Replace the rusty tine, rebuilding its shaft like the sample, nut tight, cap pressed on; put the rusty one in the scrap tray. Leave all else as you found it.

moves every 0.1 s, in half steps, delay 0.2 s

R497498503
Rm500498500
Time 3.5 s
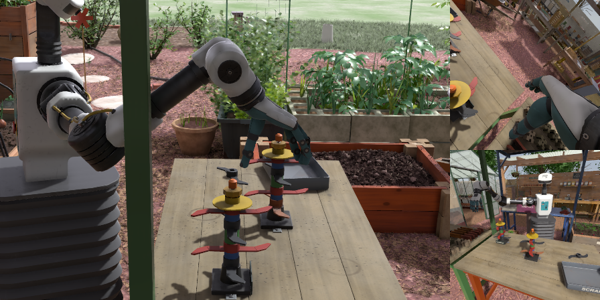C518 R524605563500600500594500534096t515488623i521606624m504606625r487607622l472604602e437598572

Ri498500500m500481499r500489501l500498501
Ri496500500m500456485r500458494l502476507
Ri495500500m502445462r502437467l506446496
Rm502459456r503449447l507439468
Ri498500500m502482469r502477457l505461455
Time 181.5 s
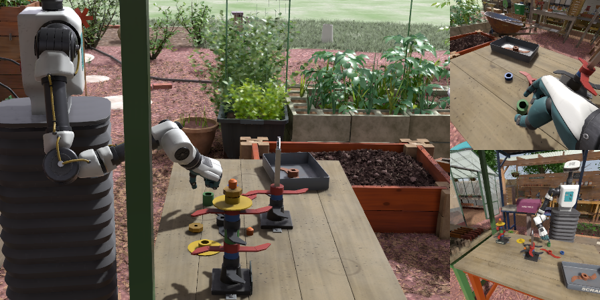C518 R487678718487587548596500527029t515516625i515577625m506543574r490540566l478539559e391650677

hold
R501500501
hold
hold
R501498501
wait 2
R507512504
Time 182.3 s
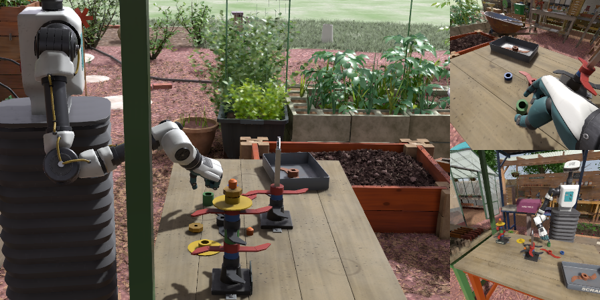C518 R487679718487587548596500527029t515516625i515577625m506543574r490540566l478539559e392650677

R514528509
R515536510
R510534507
R504532504
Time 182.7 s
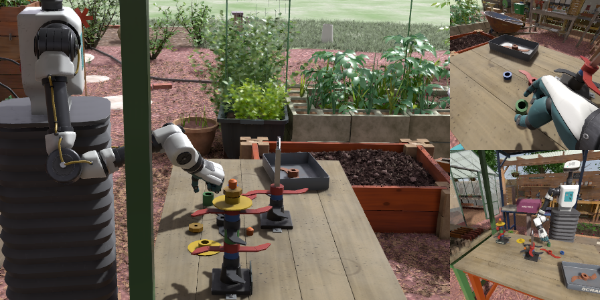C518 R489682719486587548596500527029t515516625i515577625m506543574r490540566l478539559e393651679

R501530501t500505500i500495500
R499520501
R499508501t500505500i500495500
Rt500505500i500495500
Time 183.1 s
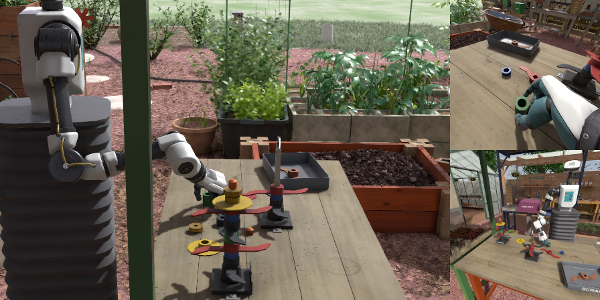C518 R490689719486587548596500527025t515519625i515575625m506543574r490540566l478539559e393652683

Rt500505500i500495500
Rt500505500i500495500
R500498503t500506500i500495500
Rt500504499i500496499
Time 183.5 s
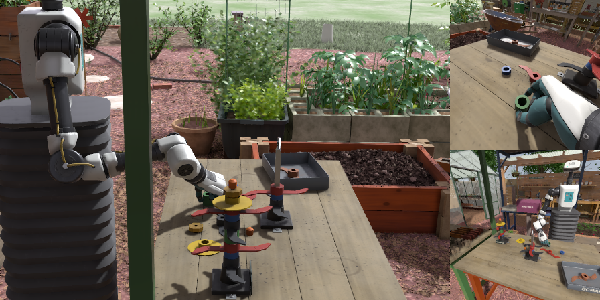C518 R490690719487587548596500527017t515524625i515569626m506543574r490540566l478539559e393652684

Rt501510497i501490497m500500498r500500498l501500499
Rt501516495i502484495m500500497r500500497l501500497
Rt502518495i503483495m500500497
Rm500500497r500500497l501500497
R500486500t501517495m500500497r500500497
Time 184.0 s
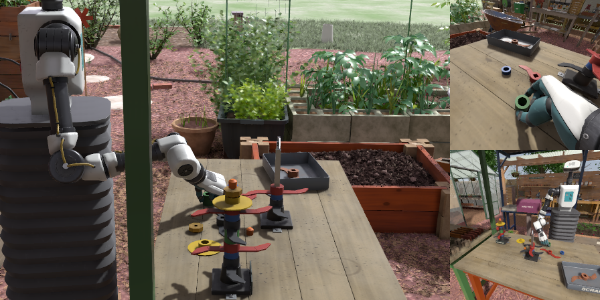C518 R490690719487587548596500527014t515526624i515567625m506543572r490540564l479539558e393653684

R500466500i502483495m500500497l501500498
R509440494500504500500m500500497r500500497l500500498
R520418489500512500500
R534406481500522500500m500500497r500501497l500500498
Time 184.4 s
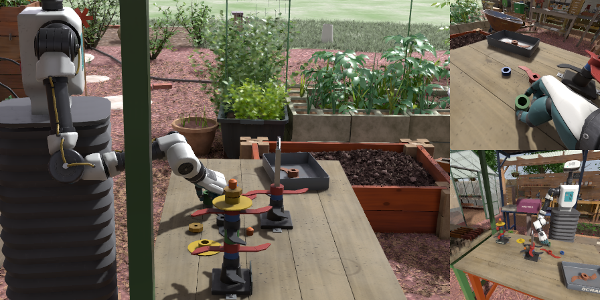C518 R490688719487587548596500527014t515527624i516568625m506543569r490540561l479539555e393652683

R547404474500530500500
R554406470500534500500t502517495m500500497l500501498
R556406468500534500500m500501498r499501498
R556404468499536499500
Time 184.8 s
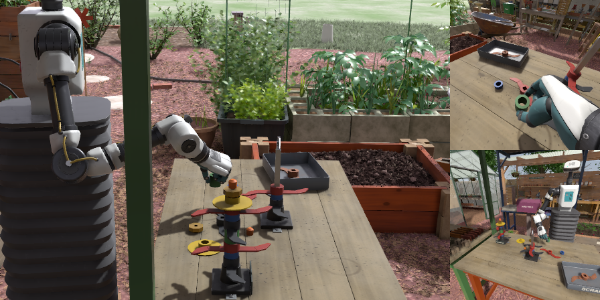C518 R496671715493587549599500514014t515527624i516568625m506543565r491541558l479539553e398649677

R554406467499536499500
R554406467500536500500m500501499r500502499l500501500
R554406467500536500500
R554406470500534500500
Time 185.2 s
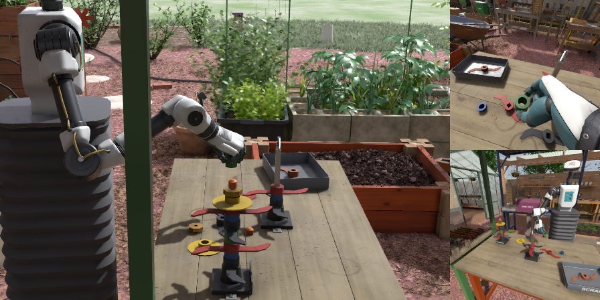C518 R507653708505587550599500490014t515527624i515568625m506544563r490542556l479540551e408646676

R554408470500534500500
R560410467500534500500
R566420461499530499500
R568438461499522499500
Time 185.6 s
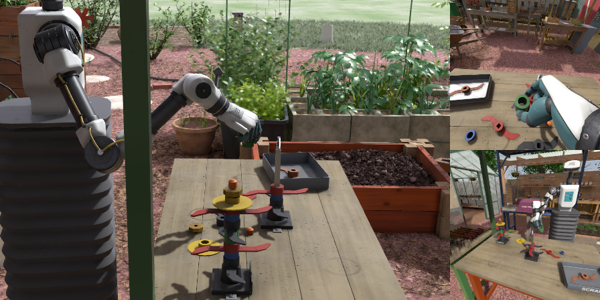C518 R519635701517587547594500467015t515527624i515568625m506545562r490543556l478541551e422641680

R568458458499512499500
R557480467500506500500
R537496478
R517502489
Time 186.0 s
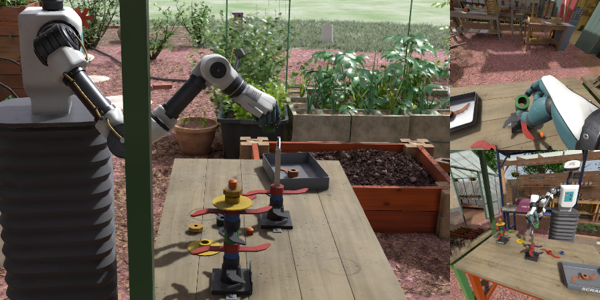C518 R532623693524587544588500453015t515527624i515568625m506545562r490543556l478541551e436633684

hold
R499496501499502499500
hold
hold
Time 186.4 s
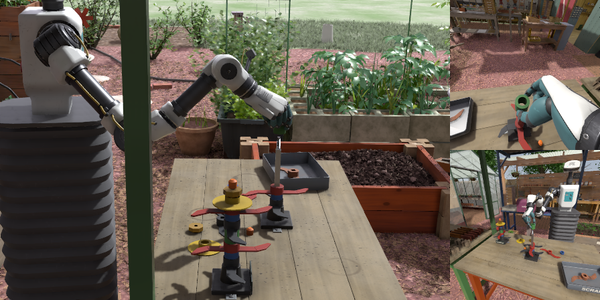C518 R538624689524586544588500452015t515527624i515568625m506545562r490543556l478541551e439630685

R496508501
R494518500
R494528500
R496530501
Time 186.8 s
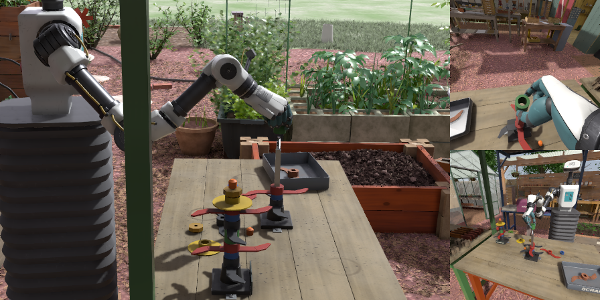C518 R538624689525587543587500451015t515527624i515568625m506545562r490543556l478541551e439631685

R497538503
R497544503
R497544503
R496540501
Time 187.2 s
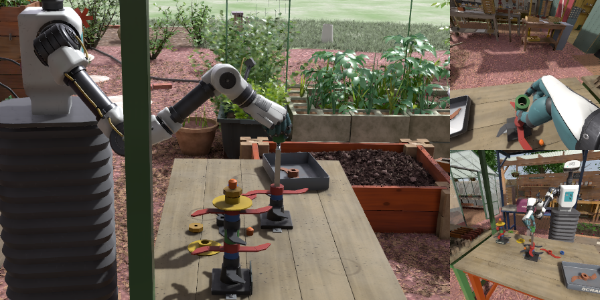C518 R538631689525587544587500451015t515527624i515568625m506545562r490543556l478541551e436633685

R497552500
R497568500
R499584501
R497586503
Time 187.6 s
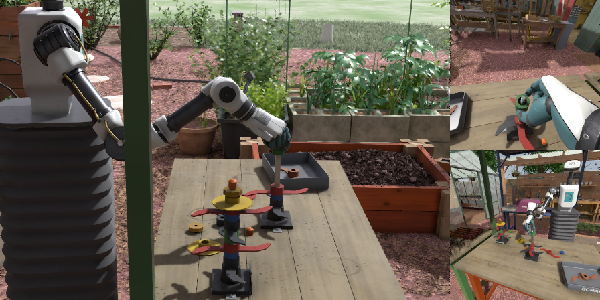C518 R537640689525587544587500451015t515527624i515568625m506545562r490543556l478541551e432637685

R497570503
R497550503
R497530500
R497522503
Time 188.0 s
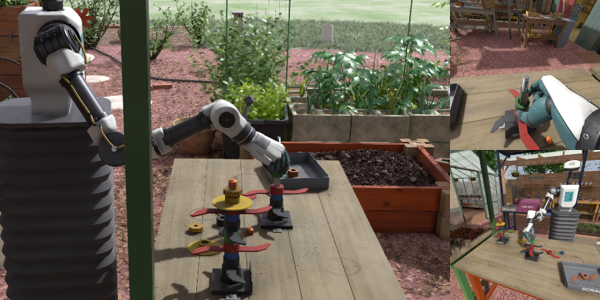C518 R537657689524587544587500451015t515527624i515568625m506545562r490543556l478541551e427641687

hold
R497500503
hold
hold
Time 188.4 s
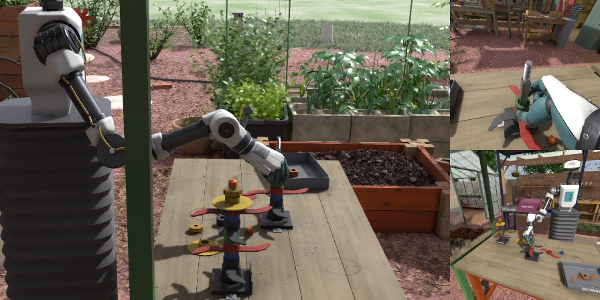C518 R537662689525587544587500451015t515527624i515568625m506545562r490543556l478541551e426642688

hold
hold
R496494501
Rt503517496l500501500
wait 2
R497496503t501508498i501491498
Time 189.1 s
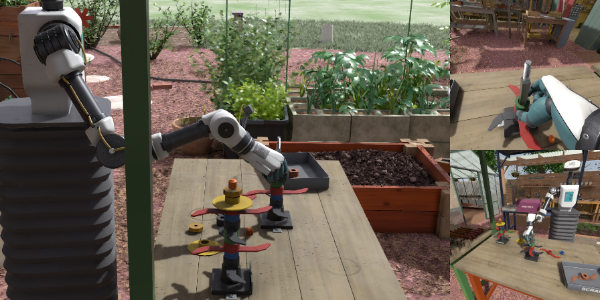C518 R537662689525587543587500451015t515527624i515568625m506545562r490543556l478541551e426642688

R497498503t499500500i500500501l500499500
Rt499498500i500502500
Rt499496500i500504500
Rt500491499i500508499m500499503r500499502l501500501
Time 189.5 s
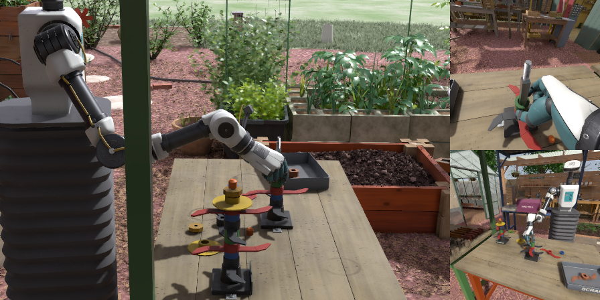C518 R537662689525587543587500451016t516526624i515569626m506545562r490543556l478542551e426642688

Rt500491500i500508500m500499506r500496504l501498503
Rt500494500i500505500r500499505l501498505
Ri500501500m500500506r500499503l500499503
R493484493m500500506r500501504l500500502
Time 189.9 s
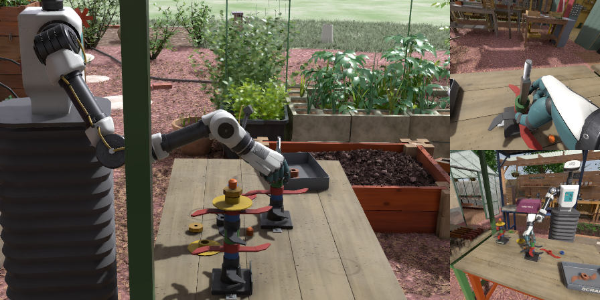C518 R537663689525587543587500451027t515518624i515576625m506544565r490542558l478541552e426642688

R486470483t500499500i500501500l501500502
R464468471r500501503l501500502
R440482470m500500501r500500502
R415504476l500500502
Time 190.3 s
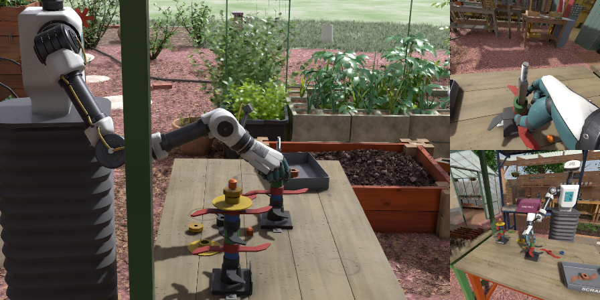C518 R536660688525587543587500451030t515516624i515577625m506544573r490541563l478539556e425642686

R404524488r500499501
R398540496r500499501l500500502
R400544497r500499501
R402546497
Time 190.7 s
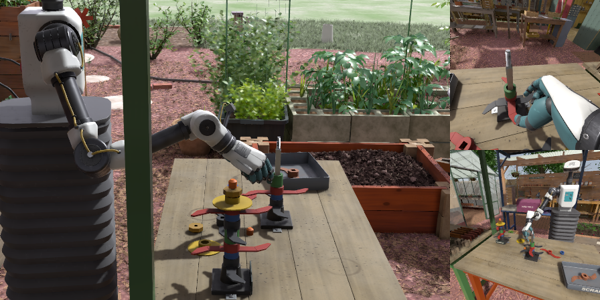C518 R522661683525587543587499451031t515515624i515578625m506544574r490541565l479539559e411643673

R409546499
R426548505
R452546508
R479540510
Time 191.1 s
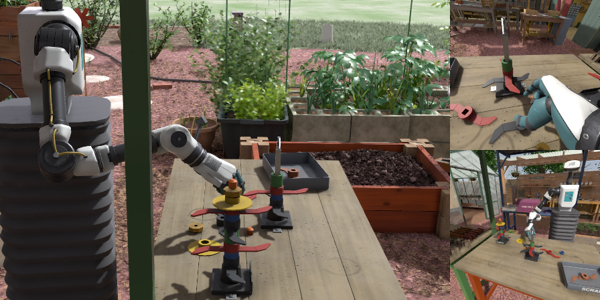C518 R503670682525587543587499451031t515515624i515578625m506544574r490540566l478539560e390641662

R494532506
R503518503
hold
R501500501500498500500
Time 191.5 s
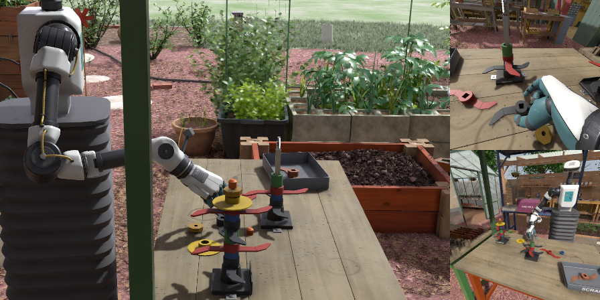C518 R497678683525587543587500451031t515515624i515578625m506544574r490540566l478539560e383642664

hold
hold
R508514500
R516530499
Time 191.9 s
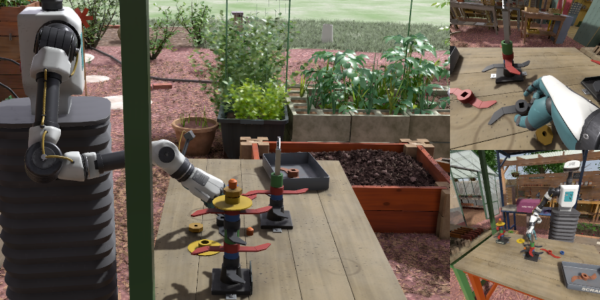C518 R497680683524586544588500452031t515515624i515578625m506544574r490540566l478539560e383643664

R517540500
R514538500
R507534502
R503530500t500505500i500495500
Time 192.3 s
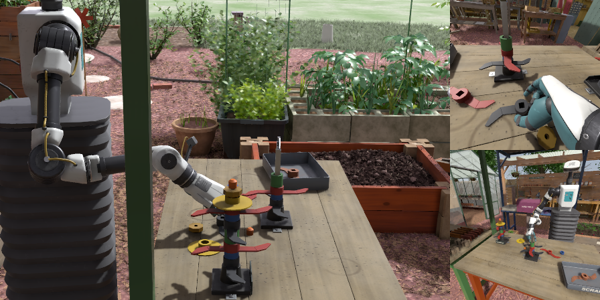C518 R499685683524587544588500452031t515515624i515578625m506544574r490540566l478539560e385645668

R499518501
R499508501t500505500i500495500
Rt500504500i500495500
R500500503t500504500i500495500
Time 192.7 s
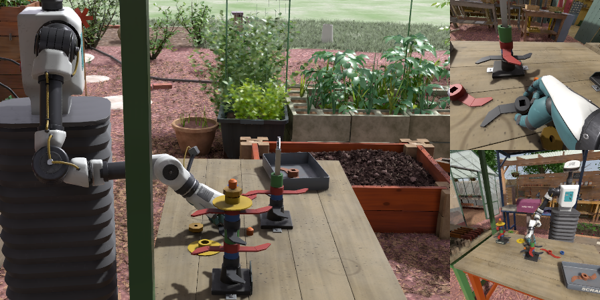C518 R500691683524587544588500452026t515519624i515575625m506544574r490540566l478539560e385647671

Rt500504500i499500500
Rt500501500i500501500
Rt500507498i501491498l500500499
Rt501515496i502482496m500500497r500500497l501500497
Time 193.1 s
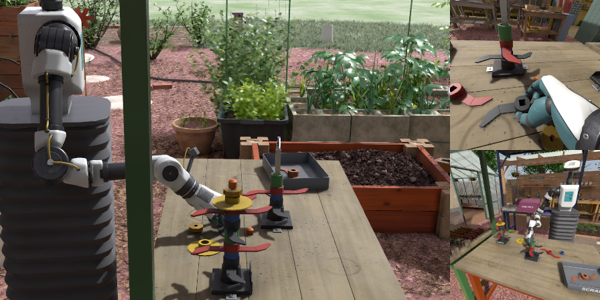C518 R500691683524587544588500452021t515522625i515572626m506544574r490540566l478539560e385648672

R501498501t502521494i503477493
R501484501i503479494m500500497r500500497
R501462501t502521494m500500497r500500497l501500498
R507430504m500500497l501500498
R514404503m500500497r500500497l500500498
R524386507i502479494m500500497r500500497l500500498
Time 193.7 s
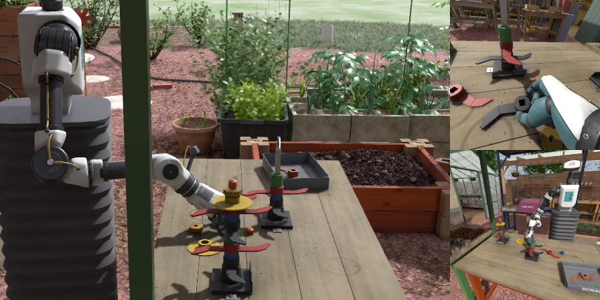C518 R500689683524586544587500452018t515524624i516570625m507544570r490540562l479539556e385647671

R531380509
R535378510m500500497r500501498l500501498
R537380509
R537380509
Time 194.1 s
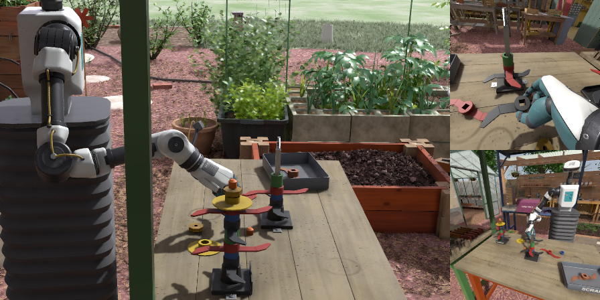C518 R504669683525587544587500452018t515524624i515570625m507544566r491540559l479539554e391642663

R537380509m500501498r499501499l500501499
R535380510
R537380509
R548390512r500501499l500501499
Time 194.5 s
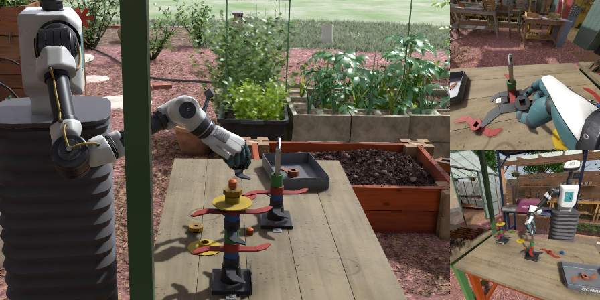C518 R511647684524587544587500452018t515524624i515570625m507544564r490541557l479541552e404636660

R571408515
R586438519
R592466522500498500500
R578490519
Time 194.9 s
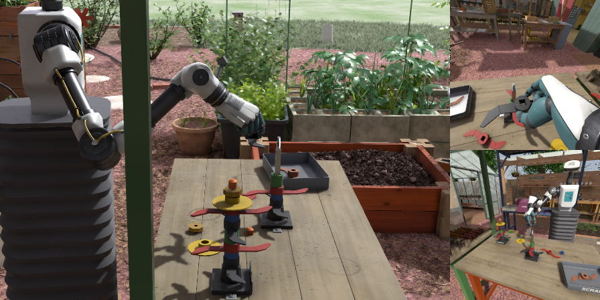C518 R521626686524587544588500452018t515524624i515570625m507545563r490542556l478542551e423633668

R552504513
R523506506
R504502501
hold
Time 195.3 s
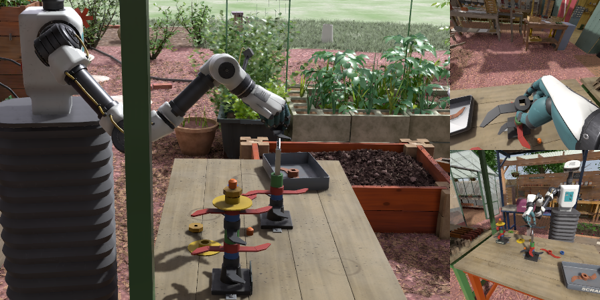C518 R537623689523587544588501453018t515524624i515570625m507545563r490542556l478542551e439630683

hold
hold
hold
R499506501
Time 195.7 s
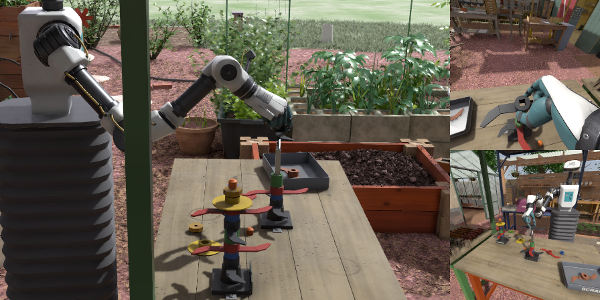C518 R538624689524587544588500452018t515524624i515570625m507545563r490542556l478542551e439630684

R497518500
R496528501
R496528501
R496536501
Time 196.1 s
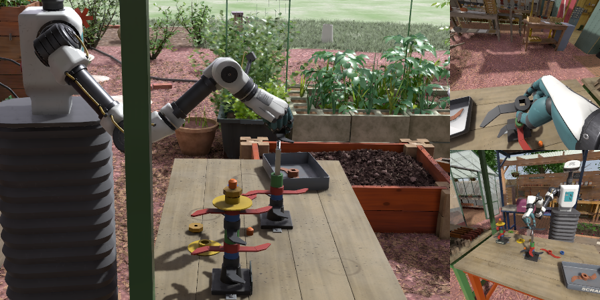C518 R538626689524587544588500452018t515524624i515570625m507545563r490542556l478542551e438631684

R496546501
R497548503
R499542501
R499550501
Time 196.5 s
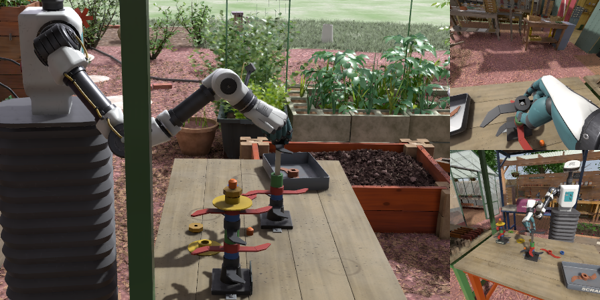C518 R538634689524587544588500452018t515524624i515570625m507545563r490542556l478542551e435634684

R497566500
R497568503
R497554503
R497536503
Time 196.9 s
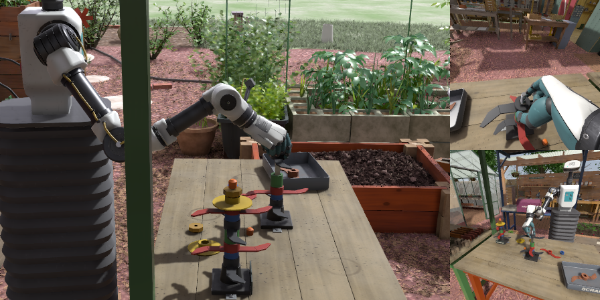C518 R538646689524587544588500452018t515524624i515570625m507545563r490542556l478542551e431638685

R497522500
R497508500
hold
hold
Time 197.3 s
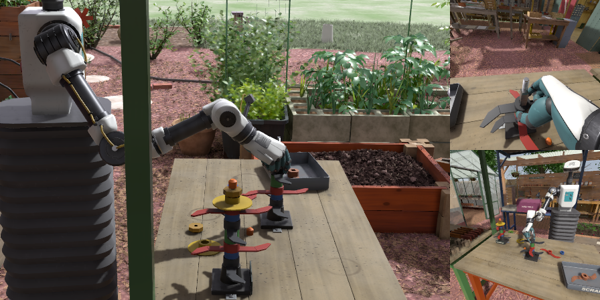C518 R538655689524587544588500452018t515524624i515570625m507545563r490542556l478542551e428640686

R497498503499504501500t501511498i501489498
Rt500499500i500499500
R497498503500504500500t500498500i500502500
Rt500496500i500504500
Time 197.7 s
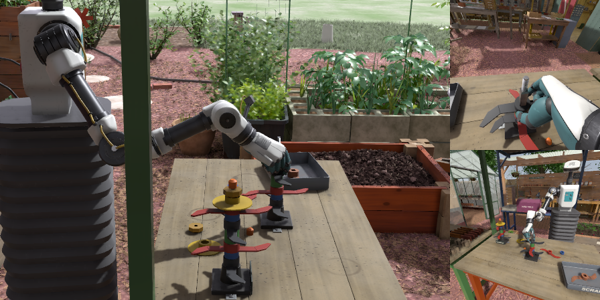C518 R538655689524587544588500452019t515524624i515570625m507545563r490542556l478542551e428640686

Rt500493500i500507500m500499503r500499502l500499501
Rt500493500i500507500m500499507r500497503l501498505
Rt500496500i500504500m500498507r500499506l500499503
Rm500499507r500499504l501499505
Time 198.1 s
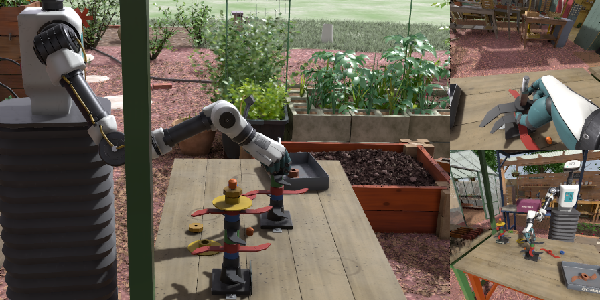C518 R538656689525587543587500450025t515519624i515575625m507545563r490542557l478542551e428641687

R492484491m500500505r500500503l500499504
R480470477500498500500t500501500m500501504r500500505l501499504
R454466467500492500500i500499500r500500502l500500502
R423474469500480500500r500500502l500500501
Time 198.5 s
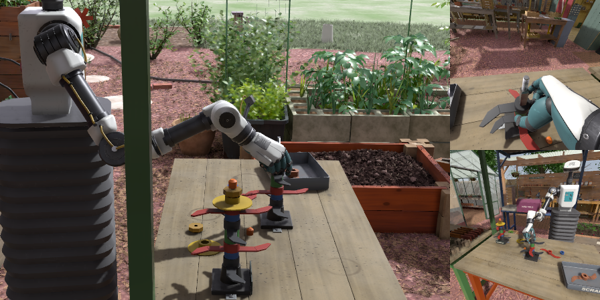C518 R538655689525587544587500450031t515515624i515579625m507543572r490540562l479540557e428641686

R405484483500470500500r500500501
R405492503500464500500
R426502533500460500500
R455508560501460501500
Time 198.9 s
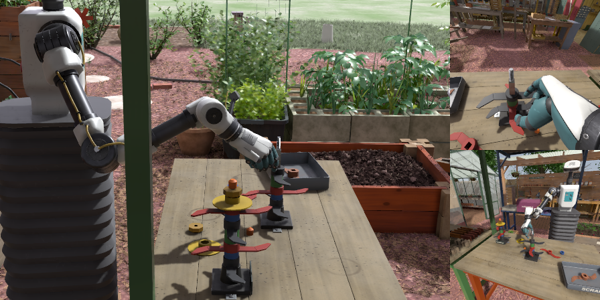C518 R525651683520587546592500460030t515516624i515578625m507544574r490540565l478539559e417638669

R482512585501460501500
R499514596500460500500
R503520598500460500500
R499526593500460500500
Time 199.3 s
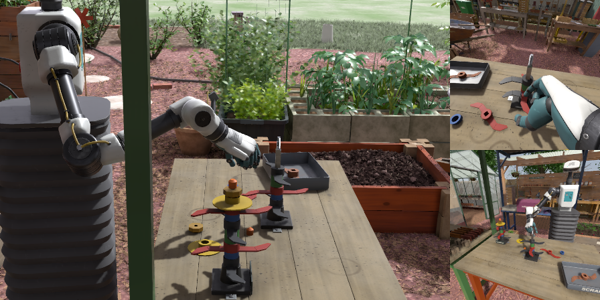C518 R514652693507587549599500485030t515516624i515578625m507544574r490540566l478539559e411637664

R492534589500462500500
R485538588500462500500
R482542585500462500500
R482542585500460500500
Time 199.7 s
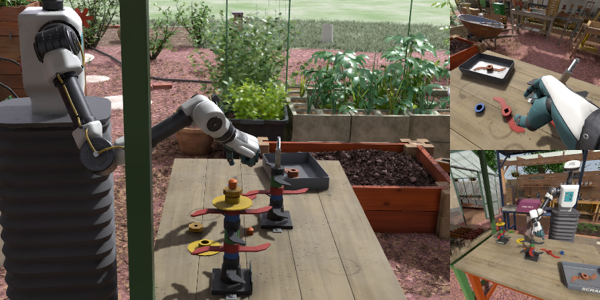C518 R514658711494587549599500512030t515516624i515578625m507544574r490540566l478539559e417644680

R482544585500460500500
R481542583500462500500
R481542583500462500500
R482540582500462500500
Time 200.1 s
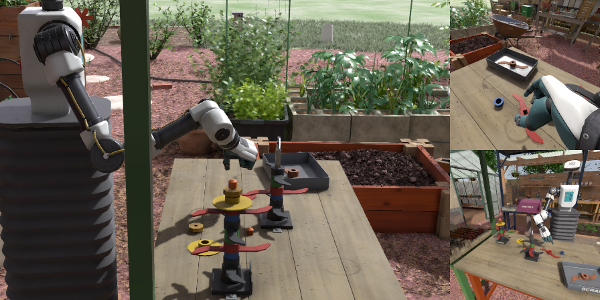C518 R511667727481587546593500537030t515516624i515578625m507544574r490540566l478539559e421647694

R484536572500466500500
R487532558500474500500
R492528538500484500500
R497524523
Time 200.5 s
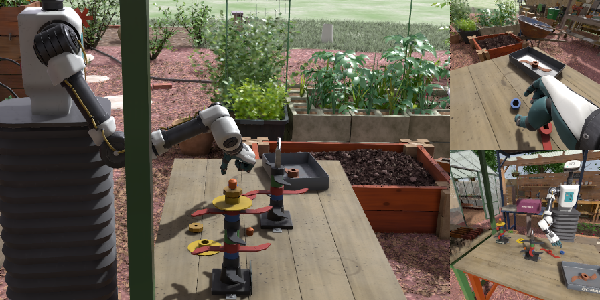C518 R507675742470586540580500559030t515516624i515578625m507544574r490540566l478539559e425647707

R498514510499498499500
hold
R499498501
hold
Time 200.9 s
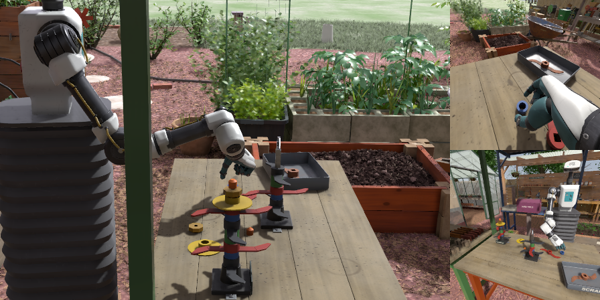C518 R507680748467586538576501565030t515516624i515578625m507544574r490540566l478539559e426646712

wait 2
R503512506
R507526510
R508538511
R508536511
